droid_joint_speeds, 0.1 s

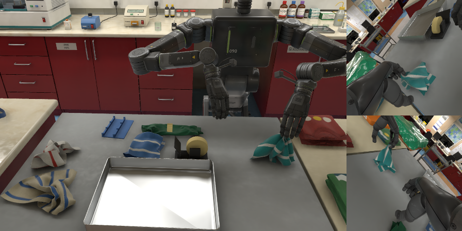R joints 70 50 -71 131 48 -80 58, 413 -124 928, 0 0 -100, 94 34 0, 58, tips 15 10 124, 21 83 125, 4 83 125, -12 84 122, -28 86 109. L joints 77 43 -77 104 60 -63 33, 524 116 920, 0 -1 -100, -86 50 0, 63, tips 15 -8 124, 21 -86 125, 4 -86 125, -13 -86 122, -27 -89 109. Torso joints 278. Base. Camera 1460 -261 1520, -86 -4 -51, -5 100 0

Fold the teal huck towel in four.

[0.00, 0.00, 0.00, 0.00, 0.00, 0.00, 0.00, 0.40, 0.000, 0.000, 0.000, 0.000, 0.000, 0.000, 0.000, 0.000, 0.000, 0.000, 0.000, 0.000, 0.000, 0.000, 0.000, 0.00, 0.00, 0.00, 0.00, 0.00, 0.00, 0.00, 0.35, 0.000, 0.000, 0.000, 0.000, 0.000, 0.000, 0.000, 0.000, 0.000, 0.000, 0.000, 0.000, 0.000, 0.000, 0.000, 0.000, 0.000, 0.000, 0.00]
